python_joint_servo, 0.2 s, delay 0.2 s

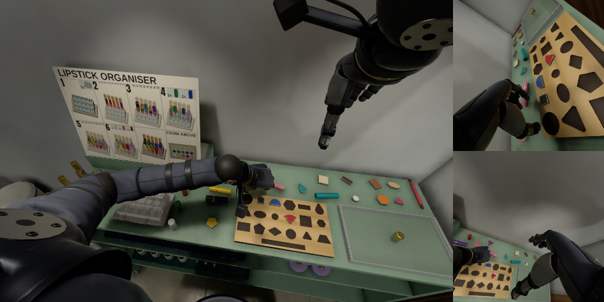R joints 147 19 -114 116 100 -67 91, 441 -13 415, 0 0 -100, 100 0 0, 96, tips 15 -12 123, 21 106 124, 4 106 125, -13 107 122, -28 104 102. L joints 33 37 -58 112 30 -60 0, 490 88 41, 25 16 -96, -54 84 0, 34, tips 15 -13 125, 15 -80 126, 6 -44 74, -10 -40 66, -21 -39 60. Torso joints 753. Base. Camera 121 32 642, 60 27 -75, 41 -91 0
right.servo_j([2.563, 0.328, -1.993, 2.017, 1.754, -1.163, 1.581])
right.gripper.move(0.096)
right.move_thumb(0.015, -0.012, 0.123)
right.move_index(0.021, 0.106, 0.124)
right.move_middle(0.004, 0.106, 0.125)
right.move_ring(-0.013, 0.107, 0.122)
right.move_little(-0.028, 0.104, 0.102)
left.servo_j([0.575, 0.653, -1.019, 1.954, 0.527, -1.041, 0.000])
left.gripper.move(0.034)
left.move_thumb(0.015, -0.013, 0.125)
left.move_index(0.015, -0.080, 0.126)
left.move_middle(0.006, -0.044, 0.074)
left.move_ring(-0.010, -0.040, 0.066)
left.move_little(-0.021, -0.039, 0.060)
torso.move(0.753)
base.move(0.000, 0.000, 0.000)

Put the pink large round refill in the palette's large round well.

left.servo_j([0.581, 0.648, -0.906, 1.834, 0.629, -1.067, 0.138])
left.gripper.move(0.035)
left.move_thumb(0.015, -0.012, 0.125)
left.move_middle(0.006, -0.044, 0.073)
